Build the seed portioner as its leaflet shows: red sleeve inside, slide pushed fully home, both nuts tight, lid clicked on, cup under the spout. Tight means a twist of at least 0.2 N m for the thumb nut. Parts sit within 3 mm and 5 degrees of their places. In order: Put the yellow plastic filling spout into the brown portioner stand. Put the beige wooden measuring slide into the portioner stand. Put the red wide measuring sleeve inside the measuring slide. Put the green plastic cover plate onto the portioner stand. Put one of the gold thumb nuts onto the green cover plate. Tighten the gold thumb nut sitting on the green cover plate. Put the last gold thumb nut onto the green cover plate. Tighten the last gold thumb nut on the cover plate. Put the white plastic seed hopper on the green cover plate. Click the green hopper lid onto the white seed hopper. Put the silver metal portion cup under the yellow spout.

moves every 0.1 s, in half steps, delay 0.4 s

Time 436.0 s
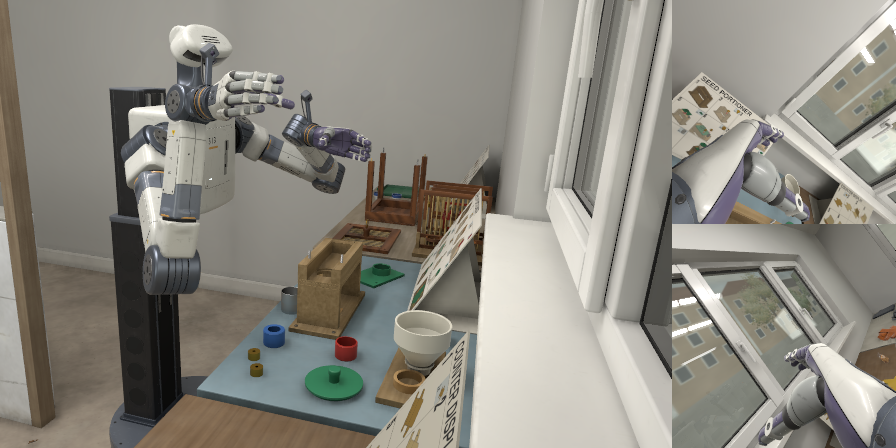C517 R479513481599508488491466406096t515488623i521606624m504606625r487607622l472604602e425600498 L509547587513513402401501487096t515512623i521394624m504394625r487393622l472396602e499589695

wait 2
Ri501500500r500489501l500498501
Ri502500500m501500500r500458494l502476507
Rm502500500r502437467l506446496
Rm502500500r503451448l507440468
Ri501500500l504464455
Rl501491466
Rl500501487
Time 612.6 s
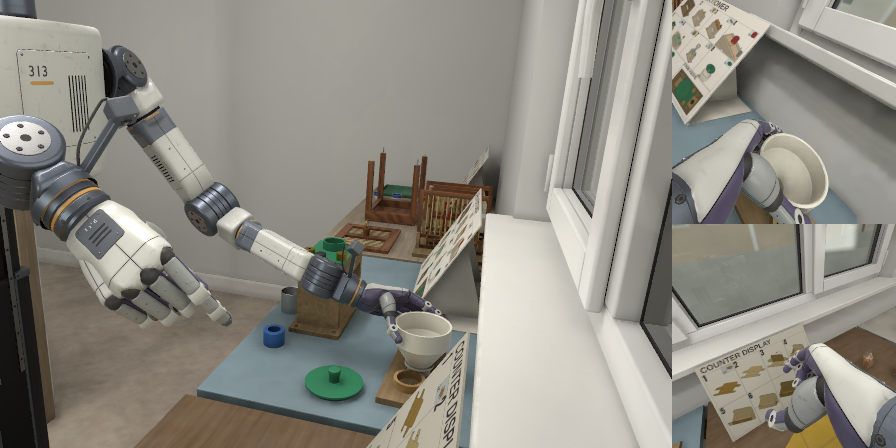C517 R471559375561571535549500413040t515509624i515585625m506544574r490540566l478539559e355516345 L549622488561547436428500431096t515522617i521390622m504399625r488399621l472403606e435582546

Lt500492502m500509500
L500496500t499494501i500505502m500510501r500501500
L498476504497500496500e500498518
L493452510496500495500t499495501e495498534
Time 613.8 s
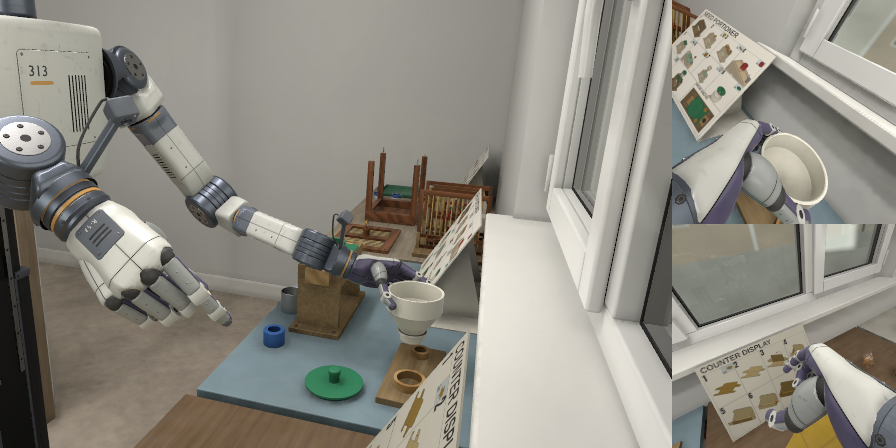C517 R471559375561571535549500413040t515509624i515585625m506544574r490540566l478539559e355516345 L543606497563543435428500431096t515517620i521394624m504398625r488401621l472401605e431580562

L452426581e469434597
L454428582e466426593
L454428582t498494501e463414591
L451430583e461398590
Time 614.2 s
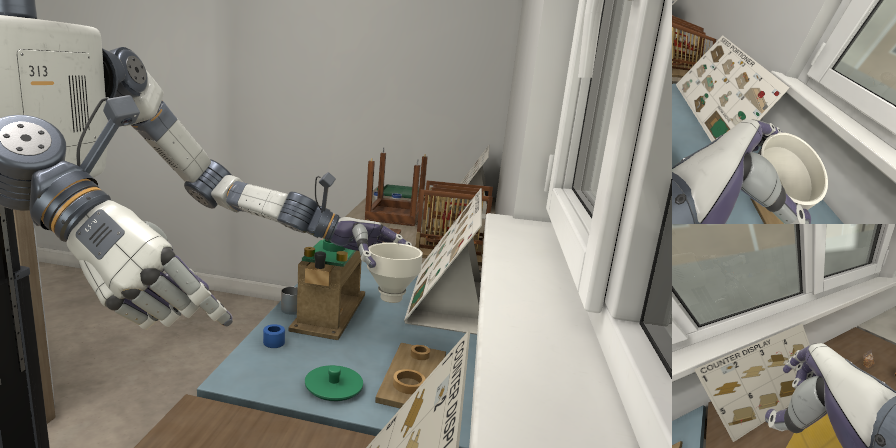C517 R471559375561571535549500413040t515509624i515585625m506544574r490540566l478539559e355516345 L533592513563543435428500431096t515517620i521394624m504398625r488401621l472401605e425573583

L450442585e456384586
L448454588499498497500e458358579
L460474571e471366559
L470486547500502500500e482400534
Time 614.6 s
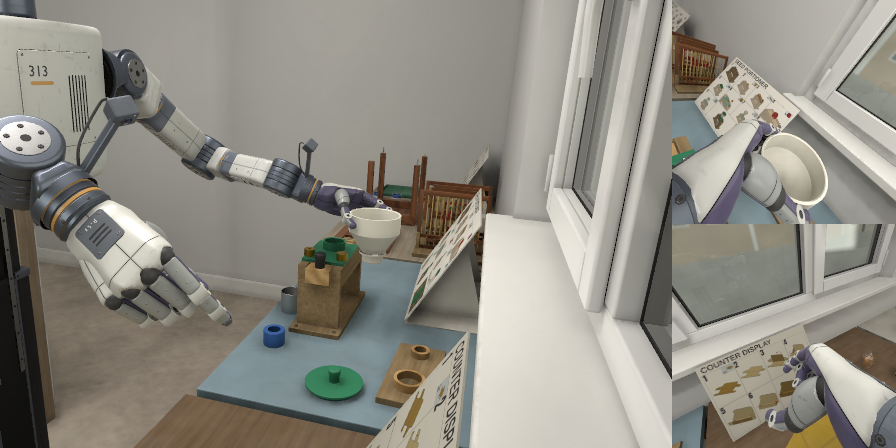C517 R471559375561571535549500413040t515509624i515585625m506544574r490540566l478539559e355516345 L524577529562543435428500431096t515517620i521394624m504398625r488401621l472401605e418559602

L479498534
L481498531
L481498535t500495502
L477502542e430540503
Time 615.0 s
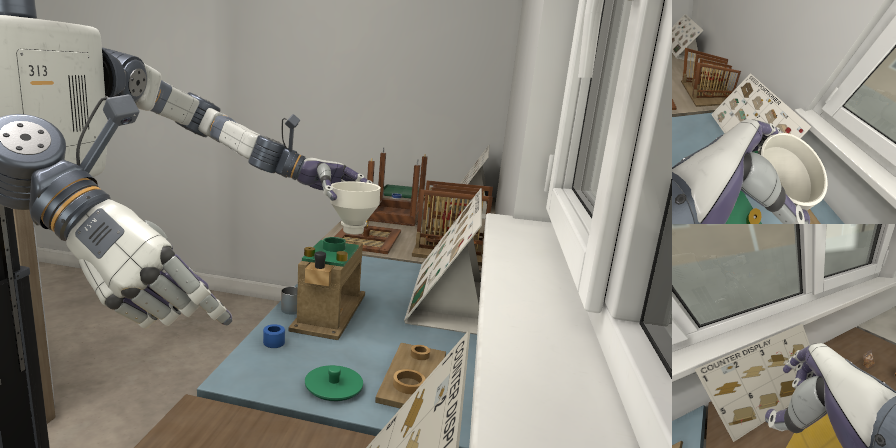C517 R471559375561571535549500413040t515509624i515585625m506544574r490540566l478539559e355516345 L514568546564542435428501430096t514517620i521395624m504398625r488401621l472401605e410533617

L471520550e417560494
L468538551e412570487
L479548534e436568479
L493544512e467560478
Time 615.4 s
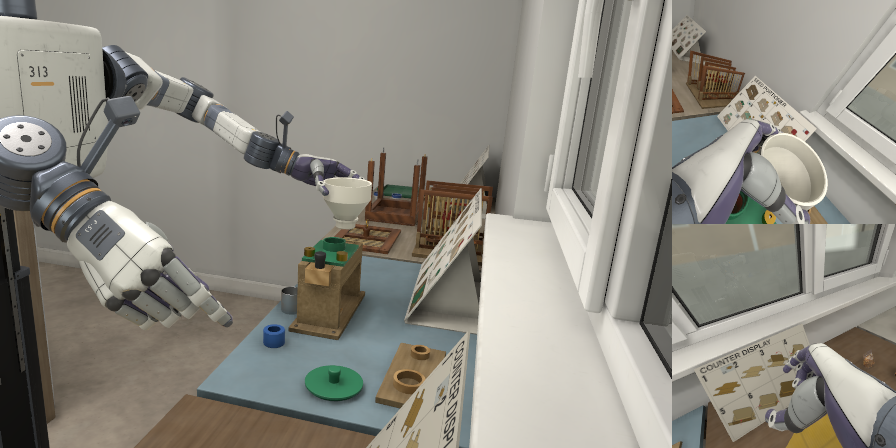C517 R471559375561571535549500413040t515509624i515585625m506544574r490540566l478539559e355516345 L510567552562543435428500431096t514517620i521395624m504398625r488401621l472401605e403527620

L501526498e490536485
L501512498e497516494
hold
hold
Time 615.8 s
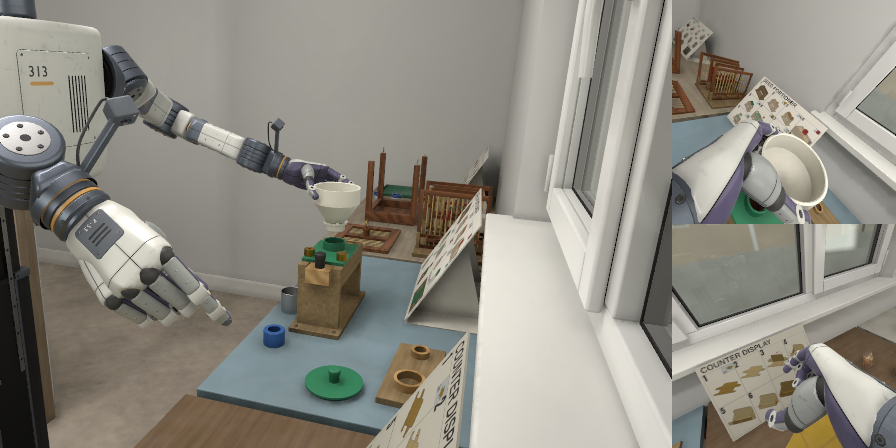C517 R471559375561571535549500413040t515509624i515585625m506544574r490540566l478539559e355516345 L504573561563543435428500431096t515518620i521395624m504398625r488401621l472401605e387540618

hold
hold
hold
L501502507492500502500
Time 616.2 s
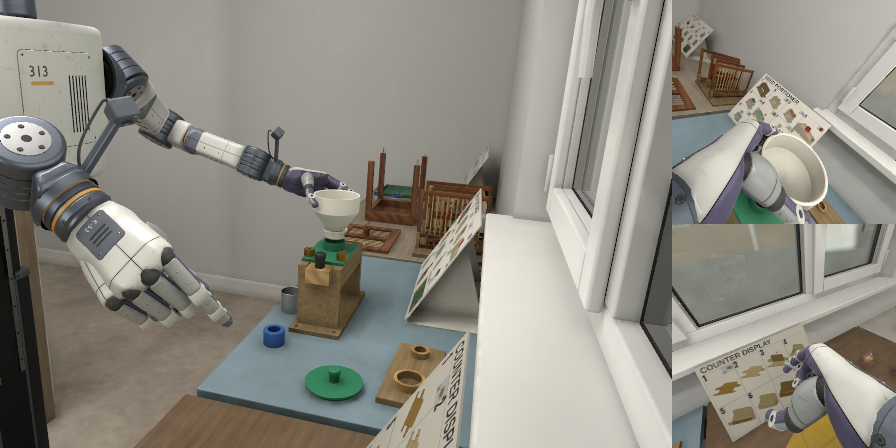C517 R471559375561571535549500413040t515509624i515585625m506544574r490540566l478539559e355516345 L504577561563543435428500431096t515518620i521395624m504398625r488401621l472401605e386545616

L503504515484500505500
L502510517484500505500e492504498
L502512513486500504500e492514494
L502512505e494514494
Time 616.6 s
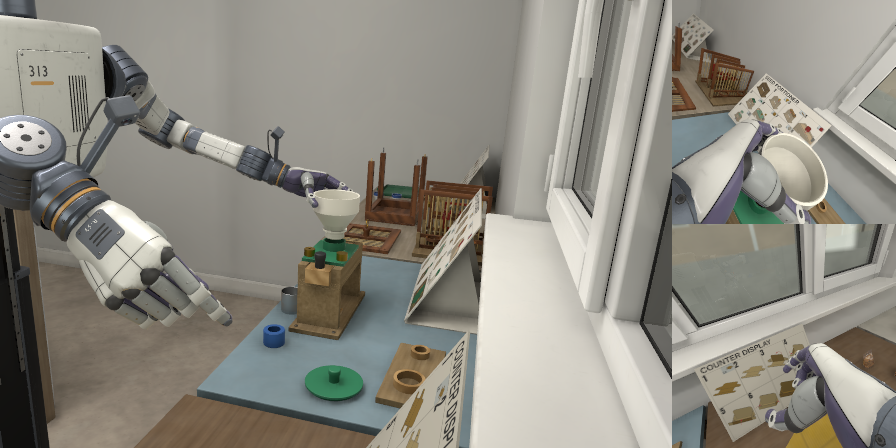C517 R471559375561571535549500413040t515509624i515585625m506544574r490540566l478539559e355516345 L504577561563543435428500431096t515518620i521395624m504398625r488401621l472401605e386545616

L503508504
L500504500505500498500
L499502497508500498500
L497502494511500497500
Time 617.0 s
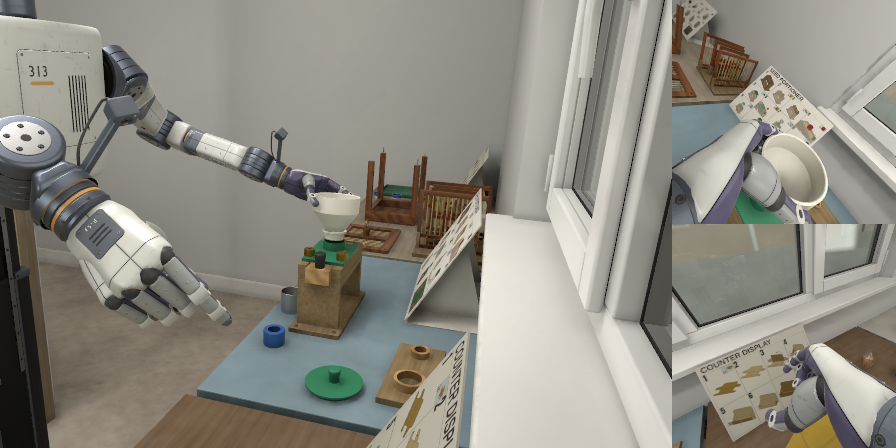C517 R471559375561571535549500413040t515509624i515585625m506544574r490540566l478539559e355516345 L505579564561537430428490431096t515518620i521395624m504398625r488401621l472401605e385545616

L497502489514500496500
L497508489511500497500
L498512490508500498500
L498518495
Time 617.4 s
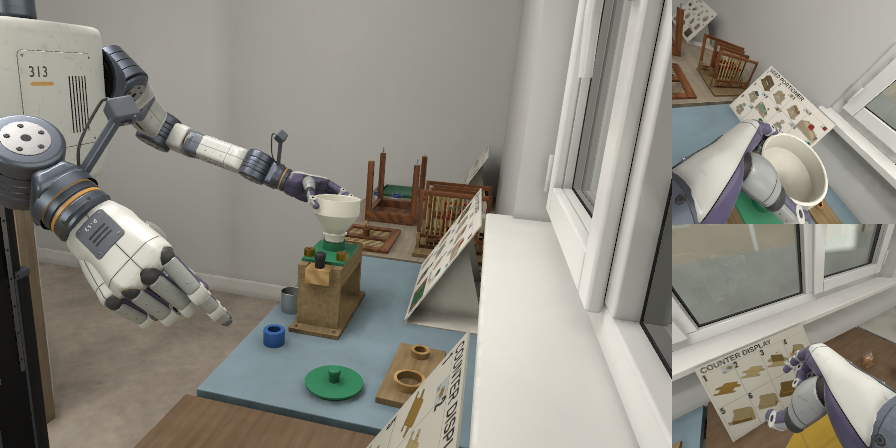C517 R471559375561571535549500413040t515509624i515585625m506544574r490540566l478539559e355516345 L505580564562539432428493431096t515518620i521395624m504398625r488401621l472401605e384547615

L499518497
L497514501
hold
L500500500
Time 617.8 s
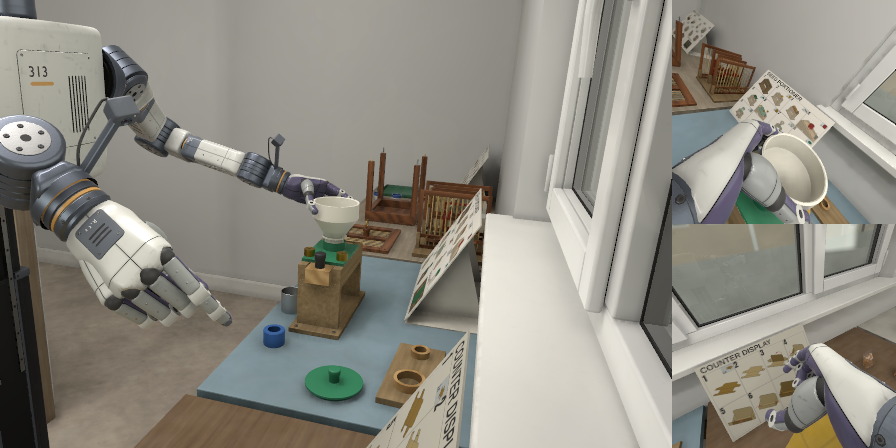C517 R471559375561571535549500413040t515509624i515585625m506544574r490540566l478539559e355516345 L504582562562543435428500431096t515517620i521395624m504398625r488401621l472401605e384550614

L501500498500500500500
hold
hold
L500500500t500497501i499502501m500504501
Lt500501500i500501500m500501500
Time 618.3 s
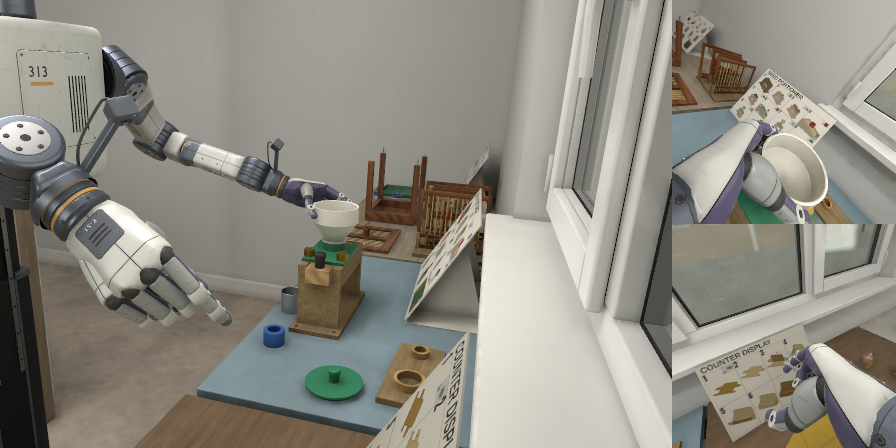C517 R471559375561571535549500413040t515509624i515585625m506544574r490540566l478539559e355516345 L504584562563543435428500431096t515517620i521395624m504398625r488401621l472401605e383552612

Lt500502499i500499499m500498500r500498500l500498499
Lt500504498i500495498m500496500r500495500l500495497
Lt501507495i500489494m500490495r500485496l500490494
Li500491494m500487493r500486495l500489493
Lt498501499m500489494r500489495l500492494
Lt499498500i500497498r500493496l500495496
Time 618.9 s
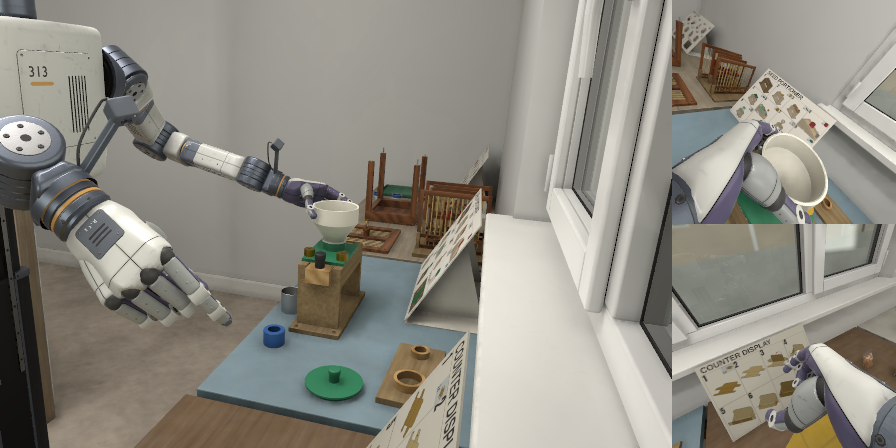C517 R471559375561571535549500413040t515509624i515585625m506544574r490540566l478539559e355516345 L504584562563543435428500431096t515520619i521394623m504396625r488400621l472399604e383552612

Ll500496497
Lt501500500
L500498500
L500496500
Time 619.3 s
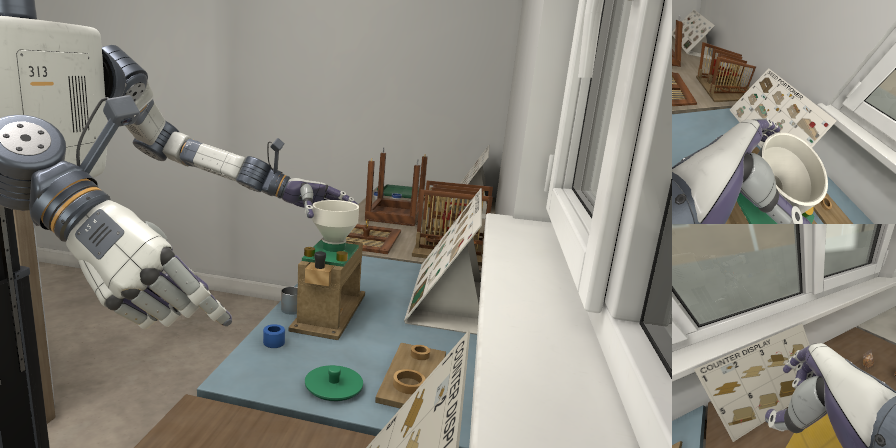C517 R471559375561571535549500413040t515509624i515585625m506544574r490540566l478539559e355516345 L504584562563543435428500431096t514525616i521383617m504383619r488384616l472389597e383552612

L500480500
L500456500e510462519
L500442500e512450524
L500446500e510456519
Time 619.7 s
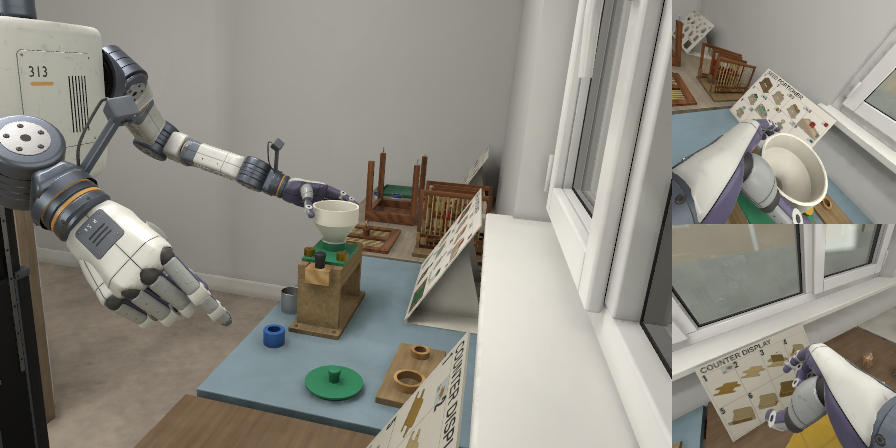C517 R471559375561571535549500413040t515509624i515585625m506544574r490540566l478539559e355516345 L504584562563543435428500431096t515524616i521382617m504382618r488381614l472385594e383552612

L500462500e505472512
Le503486506
hold
hold
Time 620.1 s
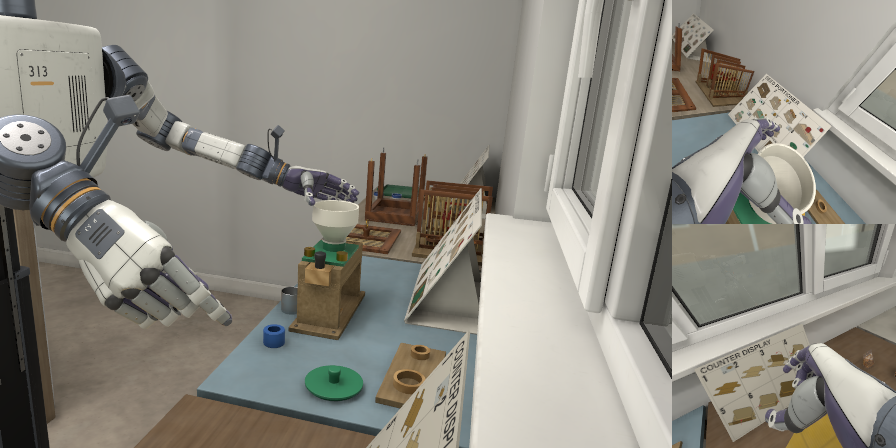C517 R471559375561571535549500413040t515509624i515585625m506544574r490540566l478539559e355516345 L504575562563543435428500431096t515524616i521382617m504382618r488381614l472385594e385546616

hold
L500500500
Lt500499501i499502502m500507501r500502501
Lt500496503i497505504m500533500r499519503l500508506
Lt502492505i495509505m501564480r500561492l503539513
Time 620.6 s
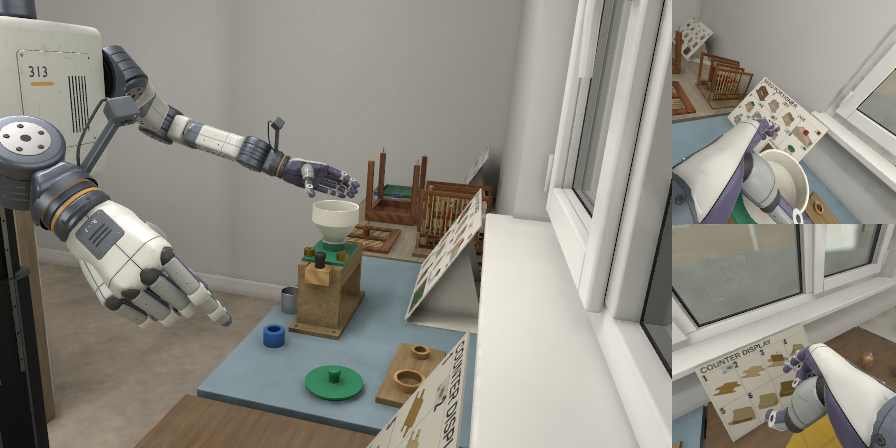C517 R471559375561571535549500413040t515509624i515585625m506544574r490540566l478539559e355516345 L504572562562543435428500431096t515524616i521382617m504382618r488381614l472385594e386542617

Lt502490506i495510505m502561459r502572464l506568494
Lt501492504m502534463r503550451l506563463
Lt498495502m501510478r501517463l504533454
Lt498498501m501502491r501502488l500505473
Lr501500498l500500491
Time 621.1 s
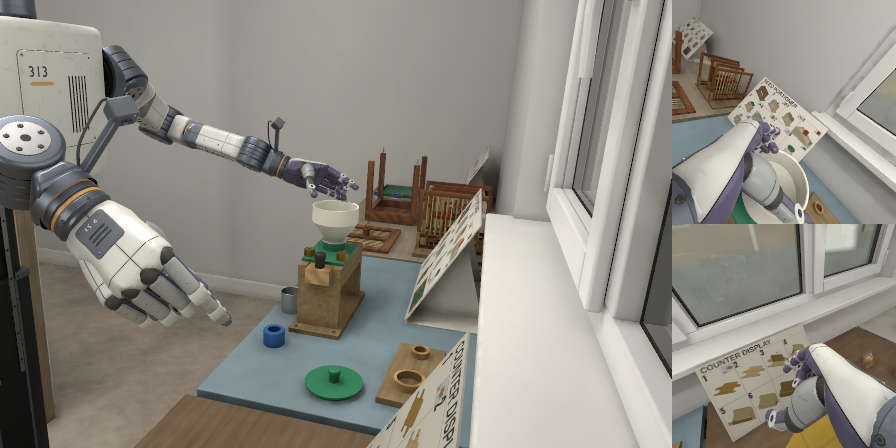C517 R471559375561571535549500413040t515509624i515585625m506544574r490540566l478539559e355516345 L504572562563543435428500431091t516519620i517389621m504436608r487428613l473413607e386542617

Lm500501498r501500498l501500498
Lr500500497l501500498
hold
hold
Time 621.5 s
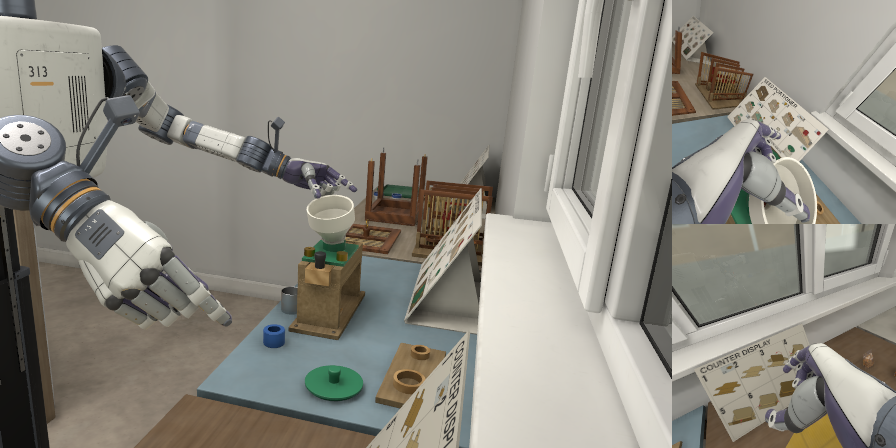C517 R471559375561571535549500413040t515509624i515585625m506544574r490540566l478539559e355516345 L504572562562543435428500431072t515512623i515394623m506456575r490460569l478460562e386542617

hold
hold
hold
hold
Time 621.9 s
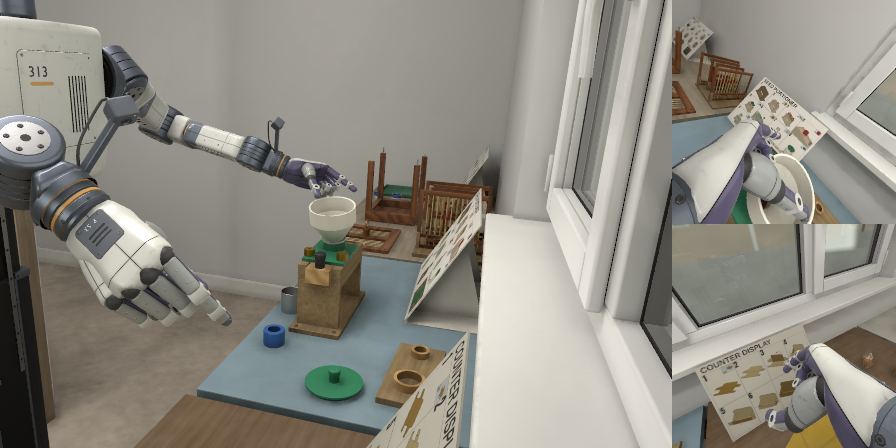C517 R471559375561571535549500413040t515509624i515585625m506544574r490540566l478539559e355516345 L504572562563543435428500431072t515512623i515394623m506457574r490460566l479461559e386542617

hold
hold
hold
hold
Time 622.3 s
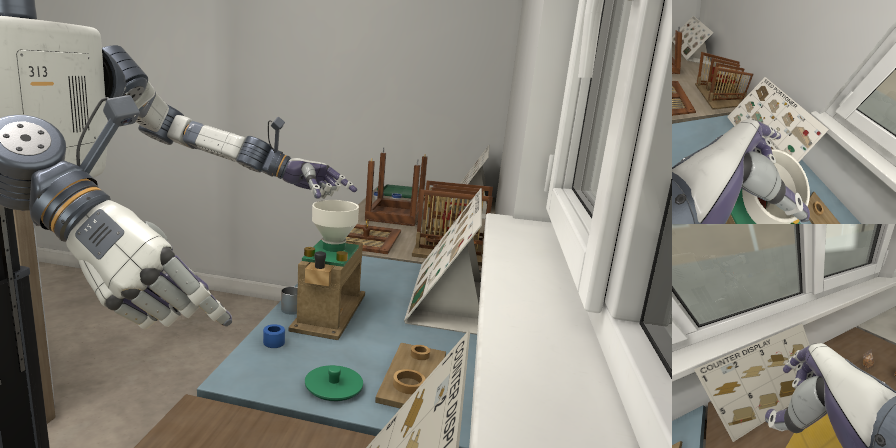C517 R471559375561571535549500413040t515509624i515585625m506544574r490540566l478539559e355516345 L504572562563543435428500431072t515512623i515394623m506457574r490460566l479461559e386542617

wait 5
L507490470503504504500t500494502i500508502
L513480437504510509500t500487501i500517502
L520472407506516514500t500487501i500516501e602428516
L520478399508518515500t500490500i500511500e622404509
L514488414509516514500i500510500e603426498
L508498438509510509500i500505500e565478489
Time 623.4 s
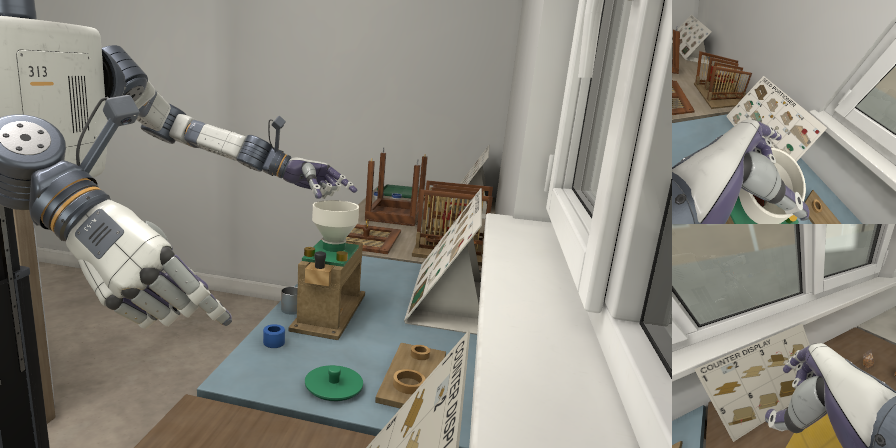C517 R471559375561571535549500413040t515509624i515585625m506544574r490540566l478539559e355516345 L505570558561544434427499432066t515509624i515399625m506457574r490460566l479461559e387541618

L505504453507508508500t500498498i500504500e534532484
L503506452505510507500t500491499i500502500e523558478
L502522437507514508500t500499500i500504500e525582466
L503538418511518508500t500499500i500501500e536592454
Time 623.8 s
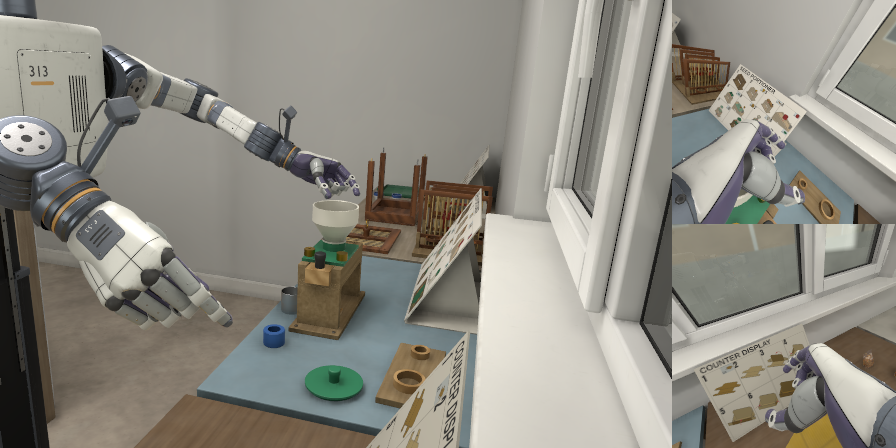C517 R472559375561571535549500413040t515509624i515585625m506544574r490540566l478539559e355516345 L508567540549553431420495440044t515496625i515417626m506457574r490460566l479461559e408527619

L502554403514520508500t500498500i500502500e544596439
L498562406515520506500t501491500i501506500m500500499r500500499l500500499e542584439
L495572416515518506500t500495500i500499500m500499500r500499500l500501500
L492578426515516506500t500498500m500500501r500499500
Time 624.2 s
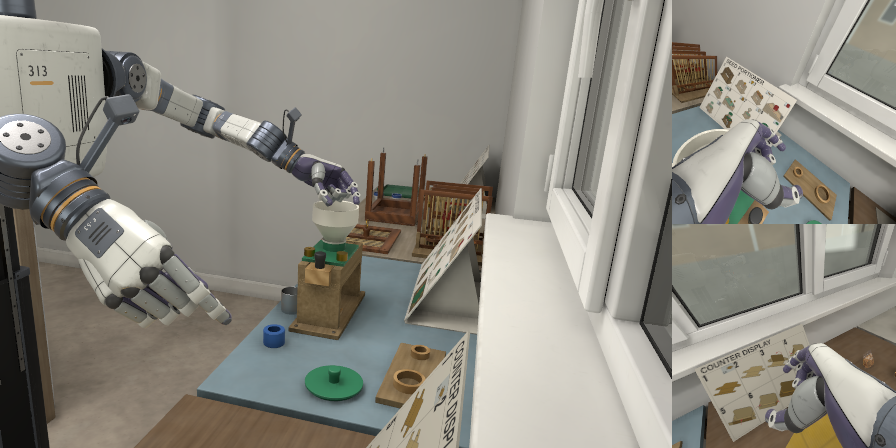C517 R471559375561571535549500413040t515509624i515585625m506544574r490540566l478539559e355516345 L508570529540559430416494446038t515492624i515421626m506457574r490460566l479461559e414537615

L492586434516516504500m500500501r500500501
L491592441517516502500
L491598445515516501500e507546449
L490596447513514500500e506542451
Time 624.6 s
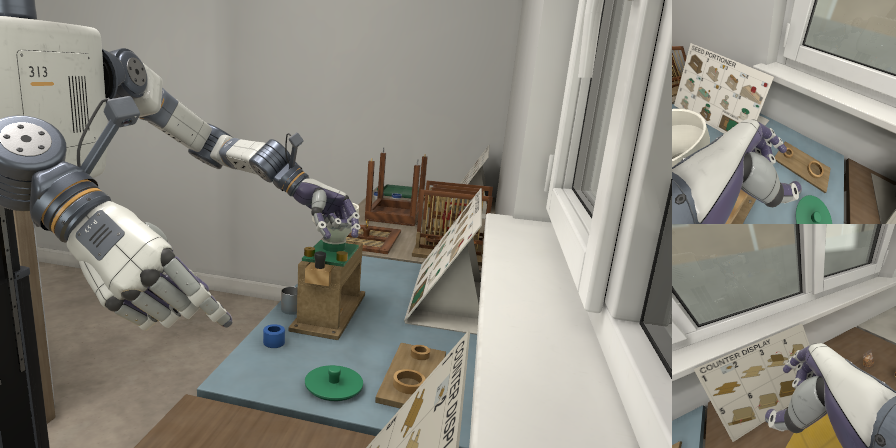C517 R471559375561571535549500413040t515509624i515585625m506544574r490540566l478539559e355516345 L507584511528568432410495457032t515486624i515422626m506456574r490460566l478461559e422554603

L490596447514514499500r500500499e505542448
L490596447514512499500e505542444
L494594447512510499500
L501586448508506502500
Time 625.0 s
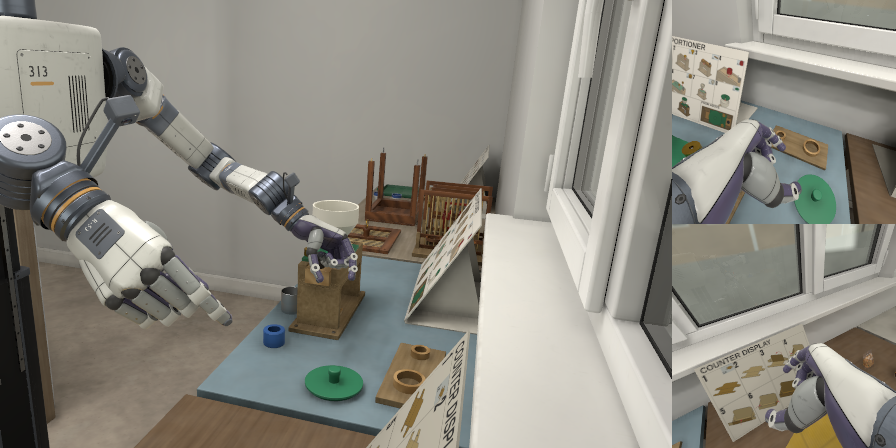C517 R471559375561571535549500413040t515509624i515585625m506544574r490540566l478539559e355516345 L505603499520575437406497467033t515486624i515420626m506456575r490460567l478461559e425566592

L506570455
L507550465
L504528480501500498500
L502510492
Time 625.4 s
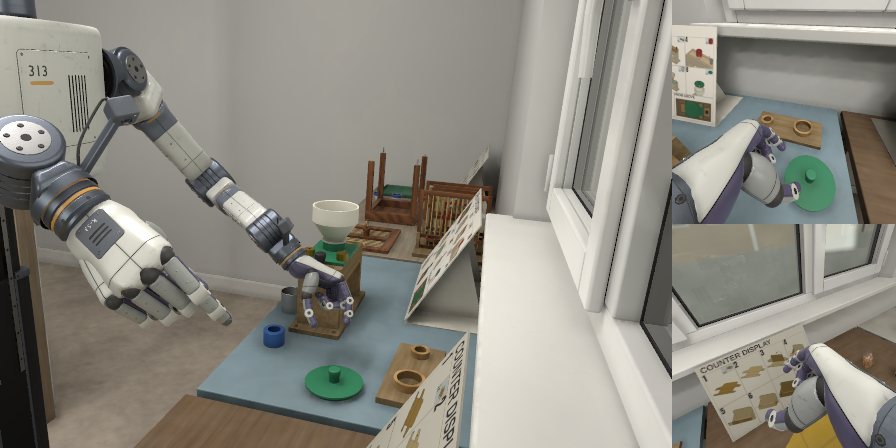C517 R471559375561571535549500413040t515509624i515585625m506544574r490540566l478539559e355516345 L504622489515580442403500475033t515486624i515420626m506456575r490460566l478462559e426574581

hold
hold
hold
L504518488t500495500i500505500
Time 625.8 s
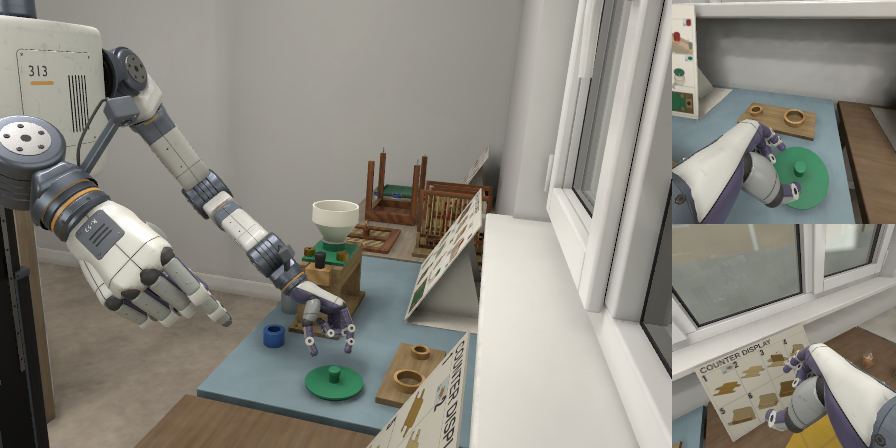C517 R471559375561571535549500413040t515509624i515585625m506544574r490540566l478539559e355516345 L505631482514581443403500476033t515486624i515420626m506456575r490460566l478462559e426579571

L506536476
L508542472t500495500i500505500
L507534479t500496500i500506500
L505520487t500496500
L500508496t500499500i500502500
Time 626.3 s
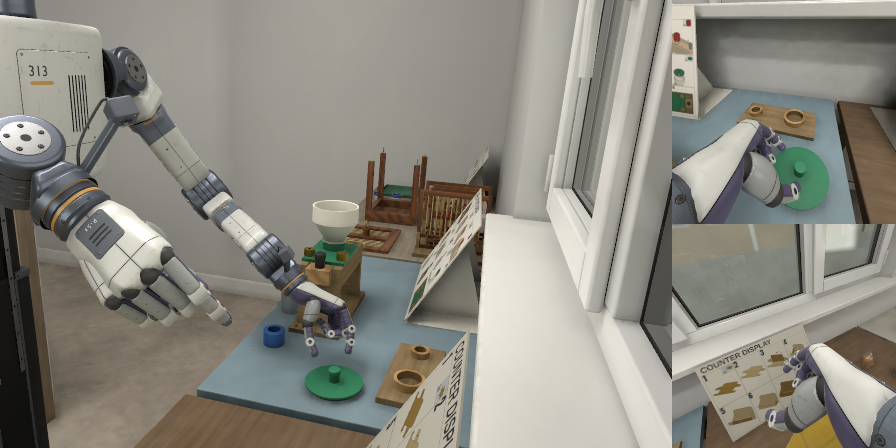C517 R471559375561571535549500413040t515509624i515585625m506544574r490540566l478539559e355516345 L505632482515581443403500476032t515485624i515421626m506456575r490460566l478462559e426580570

Lt500495499i500506499m500500499r500500499l501499499
Lt500501500i500501500m500500499r500500501l500499500
Lt500496499i500505499r500500499
L501502498t500497500i500504500m500500501r500500501l500500501e505496503
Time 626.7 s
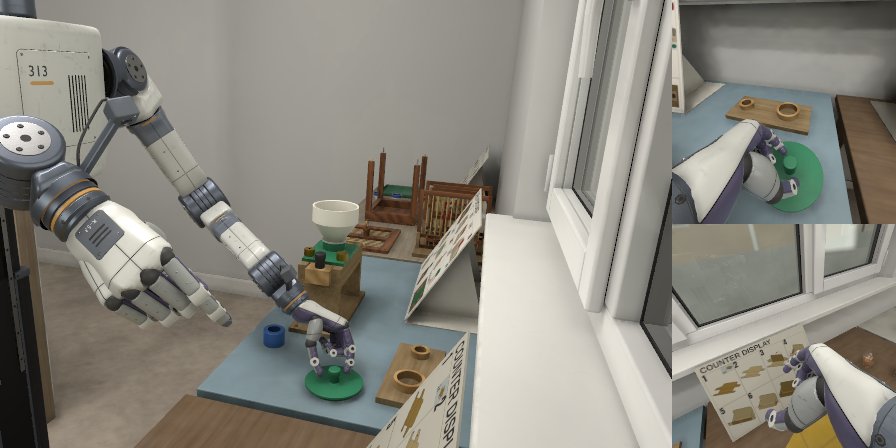C517 R471559375561571535549500413040t515509624i515585625m506544574r490540566l478539559e355516345 L506639478514581443403500476022t515480624i515428626m506457575r490460566l478462559e426583563

L502504496
L502506496t500497501i500503501
Lt500497500i500504500
Lt500496500i500505500
